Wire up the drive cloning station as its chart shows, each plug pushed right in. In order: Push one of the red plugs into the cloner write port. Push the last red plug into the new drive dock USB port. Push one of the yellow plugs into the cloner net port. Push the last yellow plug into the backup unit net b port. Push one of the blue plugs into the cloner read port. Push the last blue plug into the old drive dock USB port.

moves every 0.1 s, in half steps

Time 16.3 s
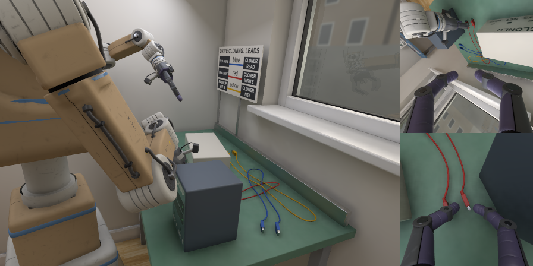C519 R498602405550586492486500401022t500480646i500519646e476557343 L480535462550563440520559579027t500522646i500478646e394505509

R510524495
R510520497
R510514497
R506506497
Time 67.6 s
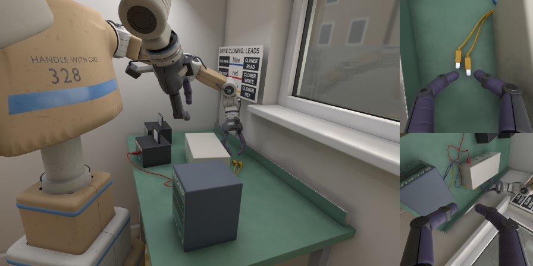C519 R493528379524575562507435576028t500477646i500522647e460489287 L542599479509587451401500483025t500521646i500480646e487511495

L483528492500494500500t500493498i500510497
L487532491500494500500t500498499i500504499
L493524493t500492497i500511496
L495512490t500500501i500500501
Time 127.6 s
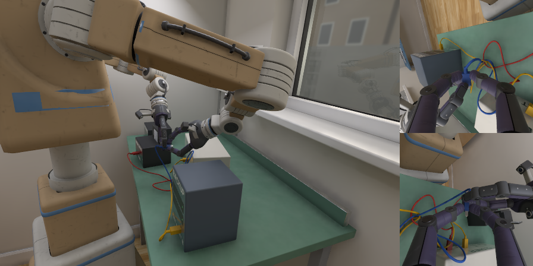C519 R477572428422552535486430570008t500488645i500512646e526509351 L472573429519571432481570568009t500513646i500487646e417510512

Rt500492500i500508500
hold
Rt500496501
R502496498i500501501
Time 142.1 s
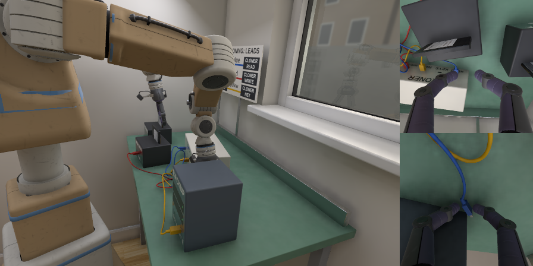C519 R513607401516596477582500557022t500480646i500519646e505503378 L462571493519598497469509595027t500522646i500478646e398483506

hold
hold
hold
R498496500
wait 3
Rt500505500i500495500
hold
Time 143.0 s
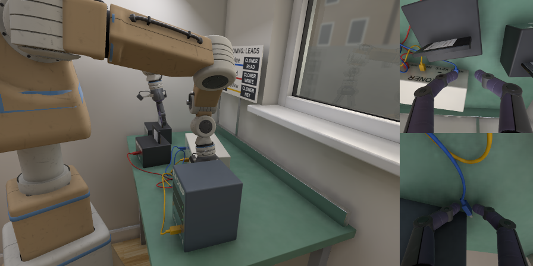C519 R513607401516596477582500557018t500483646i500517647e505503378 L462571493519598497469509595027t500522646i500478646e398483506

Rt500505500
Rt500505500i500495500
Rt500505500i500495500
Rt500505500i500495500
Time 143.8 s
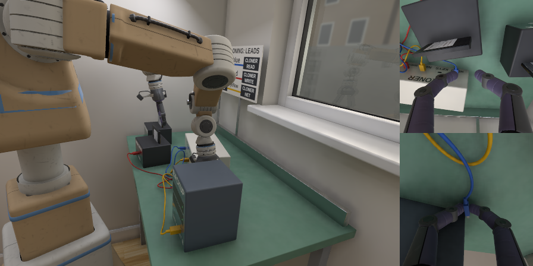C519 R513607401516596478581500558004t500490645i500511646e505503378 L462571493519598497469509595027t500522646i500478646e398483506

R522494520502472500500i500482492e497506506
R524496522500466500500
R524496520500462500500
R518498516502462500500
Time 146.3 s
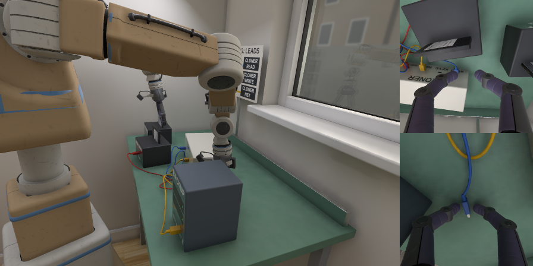C519 R524607409508600496541500591021t500481645i500519646e508503371 L462571493519598497469509595027t500522646i500478646e398483506

R507496493515500531500t500499501
R505498493515500531500
R505498493515500531500
R508498495515500531500
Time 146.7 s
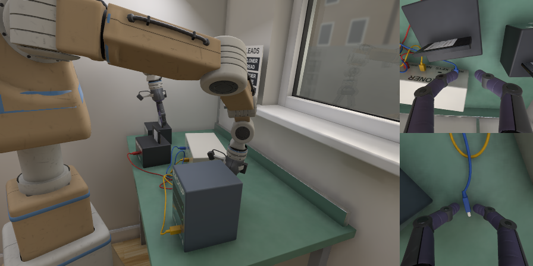C519 R525607408485599507541500591022t500481646i500519646e510504366 L462571493519598497469509595027t500522646i500478646e398483506

R507500493515502531500
R506500495513502527500
R502498498508500517500
hold
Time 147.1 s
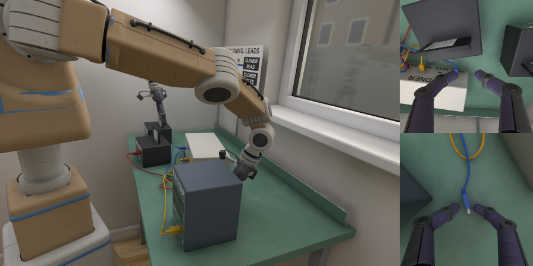C519 R526607408468594514542500591022t500480646i500519646e507509371 L462571493519598497469509595027t500522646i500478646e398483506

hold
hold
R490498501500486498500t500500499
R488498505500476498500
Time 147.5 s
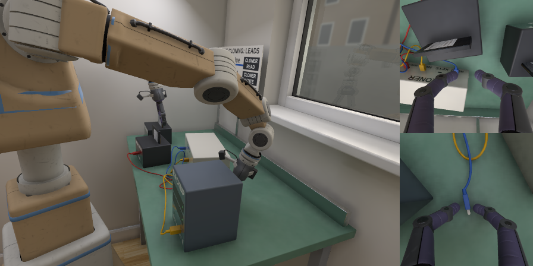C519 R526607408468594513538500593021t500481646i500519646e506510372 L462571493519598497469509595027t500522646i500478646e398483506

R490498505500482498500
R492498503
Rt500501500i500497500
Rt500505499i500493498
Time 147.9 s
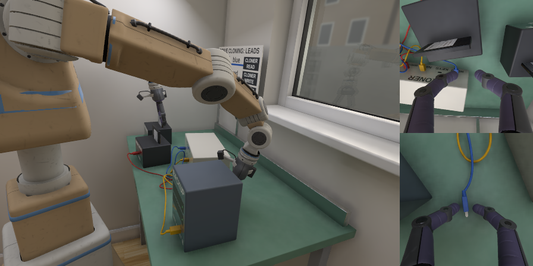C519 R525607409468594510530500595020t500481645i500518646e505510375 L462571493519598497469509595027t500522646i500478646e398483506

Rt500509497i500486495
Rt500517493i500476489
Rt500523489i500469482
Rt500518492i500476487
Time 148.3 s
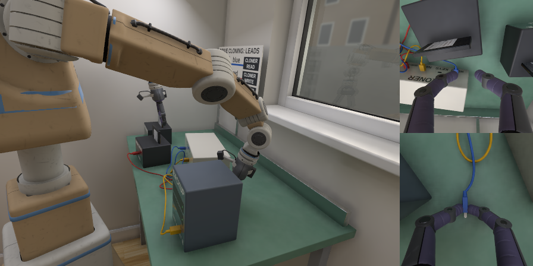C519 R525607409468594510530500595003t500488643i500508642e505510375 L462571493519598497469509595027t500522646i500478646e398483506

Rt500512495i500485493
Rt500506498i500492497
R496492496i500491497 L498498498
R496482496 L503496486493502495500
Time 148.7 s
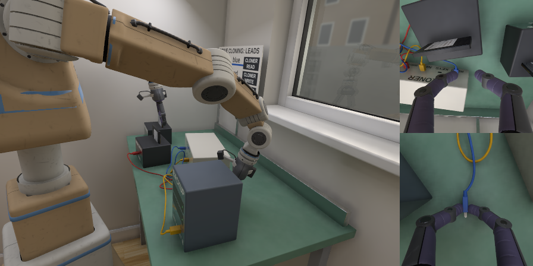C519 R525607409468594510531500595004t500488644i500509644e505510375 L462571493520598497470509595027t500522646i500478646e398483506

R498466496t500508497i500489496 L507496473485502491500
R499450494500498500500 L511496465479502488500
R501434492502498502500 L512494459477504486500
R501416486503498506500t500510496i500487494 L514492452474504482500
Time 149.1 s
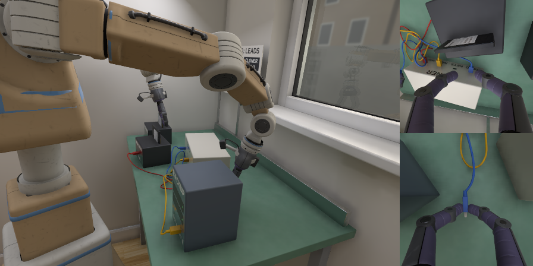C519 R526596408467594511530499596004t500488644i500508644e508502370 L465570485528594482473526593027t500522646i500478646e395487509

R502400480503498508500t500513495i500483492 L513492449472504481500
R500386474503498510500t500515493i500480489e511424471 L513490449470504481500
R495378468505498510500t500517492i500476487 L513488447468504479500
R488376461505498510500t500519490i500473484 L513486445468502479500
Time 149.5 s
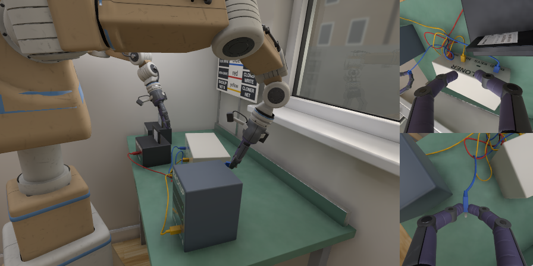C519 R527572403462592514528497596003t500489644i500508644e512486361 L469568473540583461481549585027t500522646i500478646e390494513

R480376454503498510500t500522488i500470481 L511486445468502479500
R471376449501498510500 L509484443464502477500
R463382447499496510500i500470481e486424455 L504482441461500476500
R449388451499492508500t500522488e478418460 L502478438457498474500
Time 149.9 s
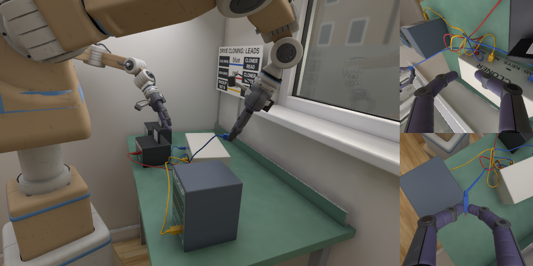C519 R523549394458590515527496596002t500489644i500508644e511470347 L472565461550566444490569572028t500522646i500478646e383504515

R438400466499488506500e475428470 L498474434453496474500
R426428503500472500500e478446502 L490468435447494473500
R420458544501456494500 L482464437443490473500
R413484577501448488500 L473460448443488475500
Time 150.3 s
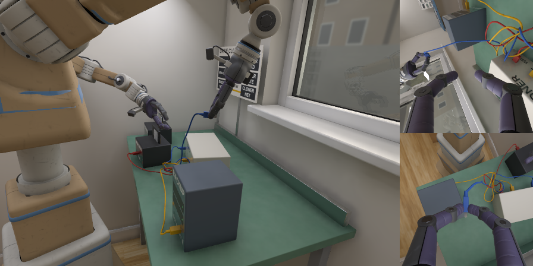C519 R506534395458591505503495600002t500489644i500508644e507458343 L470557445564526428504593537028t500522646i500478646e374521513

R414502591500450484500 L466458459450490479500e448568479
R416512588498456484500 L463460469458490482500e452550482
R421516582500462484500 L463462475468492485500e458538486
R429516573502470484500 L468468483479494490500
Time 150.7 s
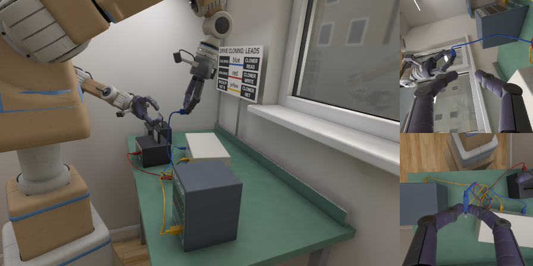C519 R490537413471595493471498596002t500489644i500508644e503455362 L463548440570499429513598512028t500522646i500478646e363532510

R439514560502478484500 L479474486487498493500
R450512547503484488500 L491482487492498497500
R459510538505488489500t500520489i500472484 L499488486
R471506529505492491500t500514493i500480490 L506492483
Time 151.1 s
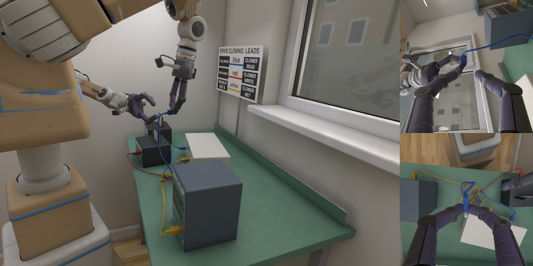C519 R480540424481598492460500592002t500489644i500508644e498455375 L462545438571494430515599507028t500522646i500478646e361534509

R474504523503494494500t500508496i500488495 L510494483
R480504518504494496500 L513498485
R483502514504496496500 L511498487
R488500505502498498500 L507498491
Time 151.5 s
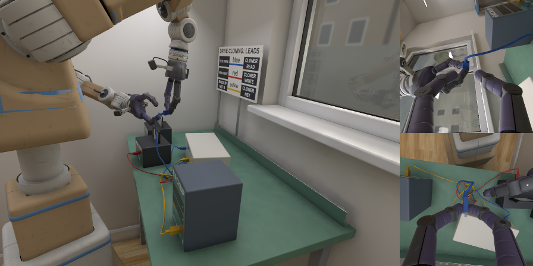C519 R476541428484599493457500590004t500488644i500509644e495455379 L465544435571494430515599507028t500522646i500478646e364535507

hold
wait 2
R500498498
hold
L500498496
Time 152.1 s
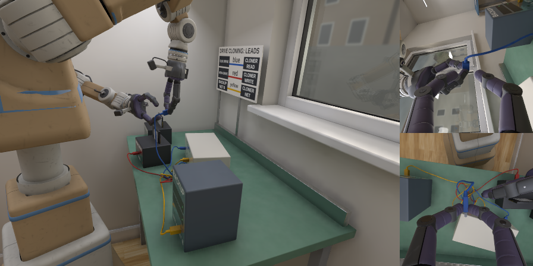C519 R476541428484599493457500590004t500488644i500509644e495455380 L465544435571494430515599507028t500522646i500478646e364535507

hold
hold
hold
hold
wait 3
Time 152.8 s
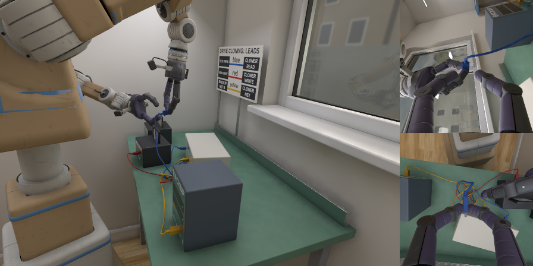C519 R476541428484599493457500590004t500488644i500509644e495455380 L465545435571494430515599507028t500522646i500478646e364535507

hold
hold
hold
hold
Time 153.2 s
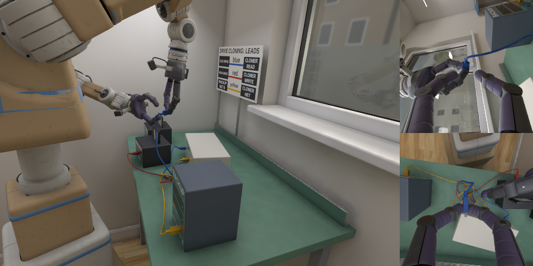C519 R476541428484599493457500590004t500488644i500509644e495455380 L465545435571494430515599507028t500522646i500478646e364535507

hold
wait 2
B500500504
B502500514
B504499528
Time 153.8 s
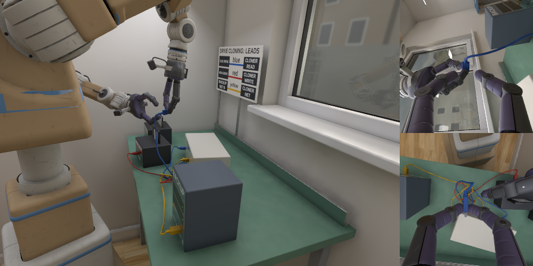C519 R476541430485599493454499589004t500488644i500509644e495455382 L464544437573494432515599508028t500522646i500478646e363535507

B506499541
B507498553
B508498562
B509498571
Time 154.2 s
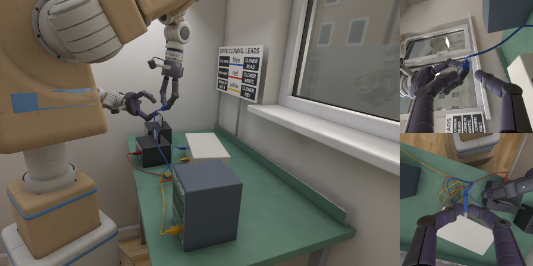C519 R472541445486599490440499580004t500488644i500509644e499455399 L459545450583494445513599510028t500522646i500478646e349535503

B510498573
B510498575
B510499575
B510499572
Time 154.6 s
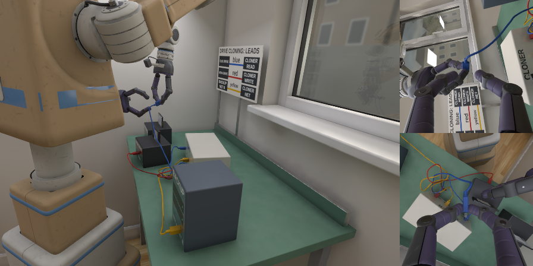C519 R462541464488598487424500565004t500488644i500509644e499455425 L449545466593494465511599513028t500522646i500478646e330535493

B509498564
B507498555
B505499543
B504499531
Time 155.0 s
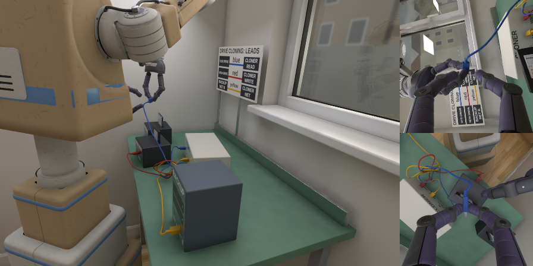C519 R453541476491599486415500553004t500488644i500509644e495455444 L440545476598494479509599514028t500522646i500478646e317535483

B502499515
hold
hold
hold
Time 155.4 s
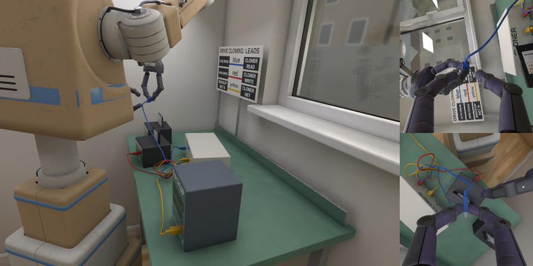C519 R452541477491599486414500551004t500488644i500509644e494455447 L439544476598494481509599514028t500522646i500478646e315535481

hold
hold
hold
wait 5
L517496490504496498500
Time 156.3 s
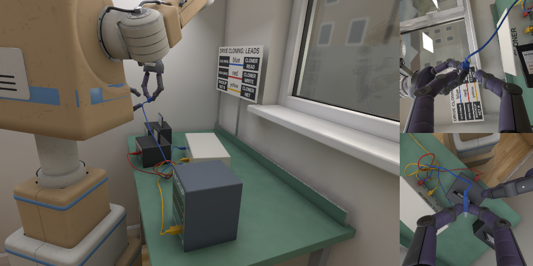C519 R452541477491599485414500551004t500488644i500509644e494455447 L439544476598494481509599515028t500522646i500478646e315535482

L533494485508494495500
L539494484506494497500
L535494489
L527494491
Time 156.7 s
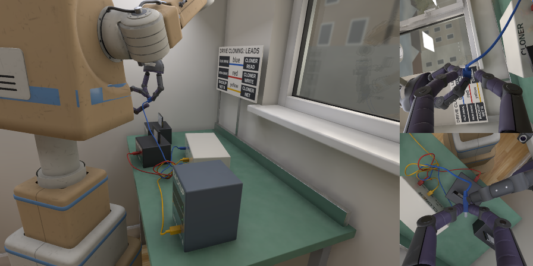C519 R452541477491599486414500551004t500488644i500509644e494455447 L447544474598493484510598518028t500522646i500478646e321538481

L522496494
hold
L504496498
hold
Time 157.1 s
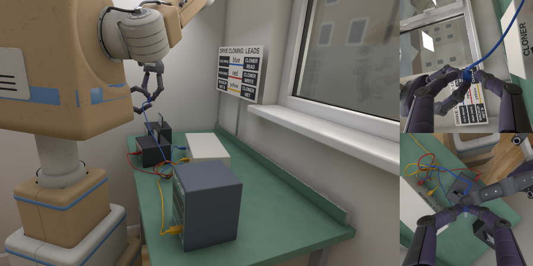C519 R452541477491599486414500551004t500488644i500509644e494455447 L449544474598493484510598518028t500522646i500478646e324539481

hold
L500498496
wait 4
Lt500496500i500504500
hold
Lt500496500i500504500
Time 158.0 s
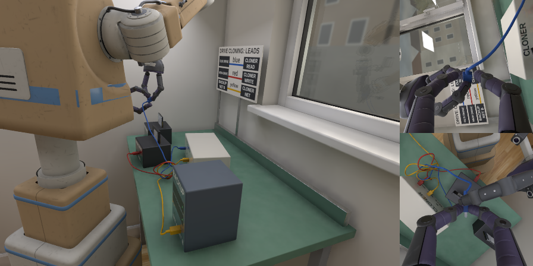C519 R452541477491599486414499551004t500488644i500509644e494455447 L449543473598493484510598518023t500519646i500480646e324539481

Lt500496500i500505500
Lt500496500
Lt500496500i500504500
Lt500501500i500505500
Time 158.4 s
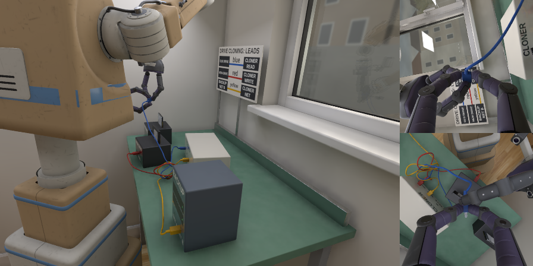C519 R452541477491599485414499551004t500489644i500509644e494455447 L449544473598493484510598518015t500516646i500485646e324539481

Rt500509497i500486494
Lt500495498i500505498
Lt500483493i500518491
Lt500474488i500530482
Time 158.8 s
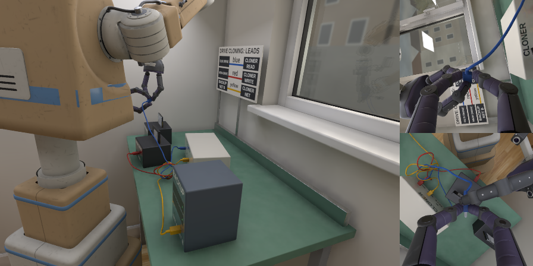C519 R452541477491599486414499551004t500488645i500509645e494455447 L449543473598493484510598518013t500516646i500487646e324539481

Lt500473486i500534479
Li500534479
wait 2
L498496498
hold
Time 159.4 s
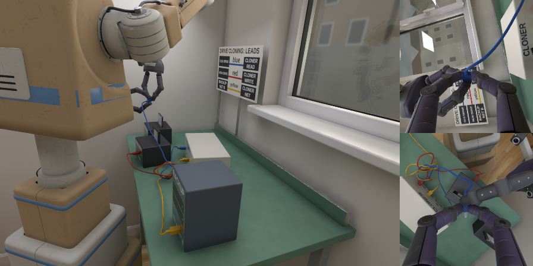C519 R452541477491599485414499551004t500488645i500509645e494455447 L449544473598493484510598518009t500514645i500488646e324539481

hold
Rt500512495i500483491
Rt500514493i500479489
Rt500517492i500476486
Ri500475486
Rt500508496i500487494
Rt500499500i500500501
Rt500497500i500502500
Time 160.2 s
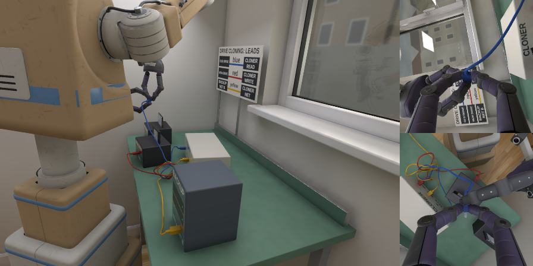C519 R452541477491599485414499551004t500488645i500509645e494455447 L449543474598493484510598518009t500514645i500488646e324539481

Rt500496500i500504500
Rt500496500i500504499
hold
Ri500502500
Rt500498500i500503501
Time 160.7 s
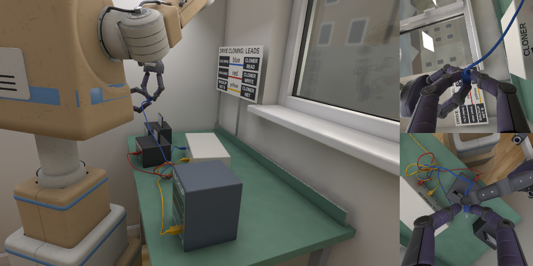C519 R452541477491599485414500551014t500484645i500514644e494455447 L449543474598493484510598518009t500513645i500488646e324539481

R500486498t500498501i500504502
R502470502t500498501
R504454504i500503501
R505446508t500499500 L500498500502500500500
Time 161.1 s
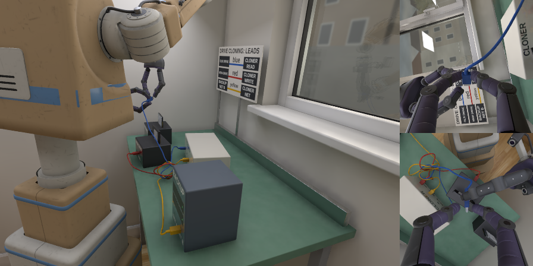C519 R453536477491599486414499551019t500481646i500517646e493452445 L449543474598493484510598518009t500513645i500488646e324539481

R501454512504500500500 L497506506508500503500
R498472520510500501500 L495516513515502511500
R497496526514500503500 L492528521522504518500
R497512534516500502500 L491538529530504523500
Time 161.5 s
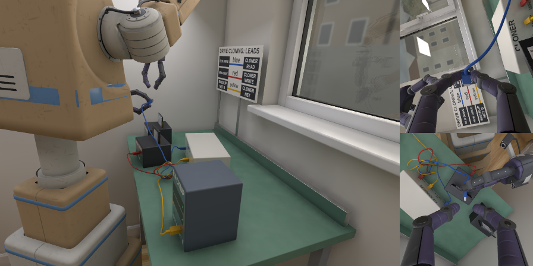C519 R453530482490599492414495551021t500481646i500518646e493450444 L448547476598502482504596528009t500513645i500488646e324536484

R494528543520502500500 L485548536537506531500
R493542551526504500500 L478558542544510538500
R491554557530508501500 L472564547546514544500
R492564561532512503500e508542521 L469568551547516548500e526424542
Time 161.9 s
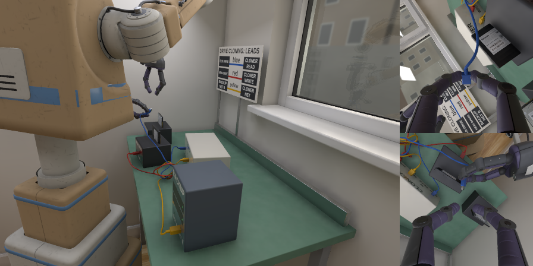C519 R451539494489599509416487552021t500481646i500518646e494455447 L444561485593532481484582555009t500513645i500488646e324524491

R492570563534514503500 L465572552547516552500e538422539
R490572561534516503500 L461572552545518554500
R489570555532518503500 L462566548541518552500
R489566553532518501500 L464560546537516553500
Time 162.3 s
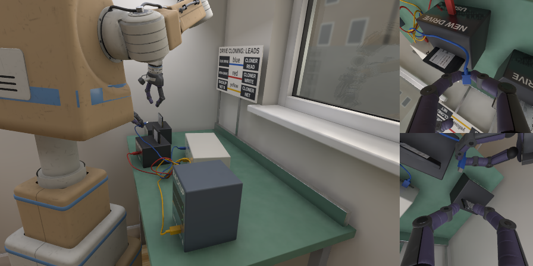C519 R449554508490594532423473557021t500481646i500518646e494466452 L435578497571569487468549581009t500513645i500488646e333510498

R490560545532518499500 L470552539533514549500
R492552539530516499500 L475544537530512543500
R491544533526514498500 L479534536528508536500
R492534525522510496500e475534514 L487524531523504528500
